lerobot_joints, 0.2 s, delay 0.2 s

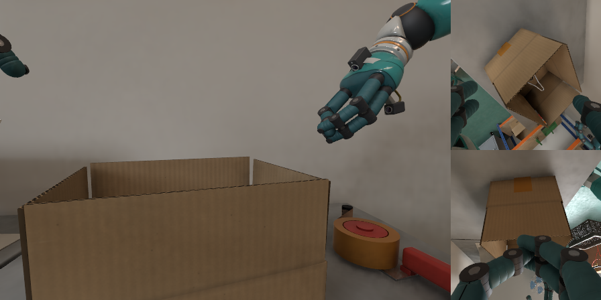R joints 32 119 -24 104 -20 65 6, 406 -342 244, 11 67 -73, -98 17 1, 0, tips 0 1 142, 12 -1 144, -12 -1 144. L joints 86 67 -38 118 -76 77 18, 443 79 277, 14 -57 -81, 55 -64 54, 108, tips 0 63 145, 12 -62 147, -12 -62 147. Torso joints 441. Base. Camera 185 -43 245, 88 -47 -9, -47 -88 0
{"right_j1.pos": 32.1, "right_j2.pos": 118.6, "right_j3.pos": -23.9, "right_j4.pos": 104.2, "right_j5.pos": -20.4, "right_j6.pos": 65.3, "right_j7.pos": 5.5, "right_grip.pos": 0, "right_thumb_x.pos": 0.0, "right_thumb_y.pos": 1.3, "right_thumb_z.pos": 141.5, "right_index_x.pos": 11.5, "right_index_y.pos": -1.3, "right_index_z.pos": 143.6, "right_middle_x.pos": -11.5, "right_middle_y.pos": -1.5, "right_middle_z.pos": 143.7, "left_j1.pos": 85.9, "left_j2.pos": 67.4, "left_j3.pos": -37.9, "left_j4.pos": 117.8, "left_j5.pos": -76.3, "left_j6.pos": 76.5, "left_j7.pos": 18.0, "left_grip.pos": 85, "left_thumb_x.pos": 0.0, "left_thumb_y.pos": 62.6, "left_thumb_z.pos": 145.3, "left_index_x.pos": 11.5, "left_index_y.pos": -61.9, "left_index_z.pos": 146.7, "left_middle_x.pos": -11.5, "left_middle_y.pos": -62.0, "left_middle_z.pos": 146.6, "t1.pos": 441.4, "forward.pos": 0.0, "left.pos": 0.0, "turn_left.pos": 0.0}

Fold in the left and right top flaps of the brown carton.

{"right_j1.pos": 31.1, "right_j2.pos": 114.9, "right_j3.pos": -21.7, "right_j4.pos": 103.4, "right_j5.pos": -23.3, "right_j6.pos": 65.9, "right_j7.pos": 7.1, "right_grip.pos": 0, "right_thumb_x.pos": 0.0, "right_thumb_y.pos": 21.4, "right_thumb_z.pos": 127.5, "right_index_x.pos": 11.5, "right_index_y.pos": -18.2, "right_index_z.pos": 133.7, "right_middle_x.pos": -11.5, "right_middle_y.pos": -18.4, "right_middle_z.pos": 133.8, "left_j1.pos": 84.1, "left_j2.pos": 62.2, "left_j3.pos": -36.2, "left_j4.pos": 112.0, "left_j5.pos": -73.3, "left_j6.pos": 76.4, "left_j7.pos": -2.3, "left_grip.pos": 85, "left_thumb_x.pos": 0.0, "left_thumb_y.pos": 62.9, "left_thumb_z.pos": 145.2, "left_index_x.pos": 11.5, "left_index_y.pos": -62.3, "left_index_z.pos": 146.7, "left_middle_x.pos": -11.5, "left_middle_y.pos": -62.4, "left_middle_z.pos": 146.5, "t1.pos": 441.4, "forward.pos": 0.0, "left.pos": 0.0, "turn_left.pos": 0.0}
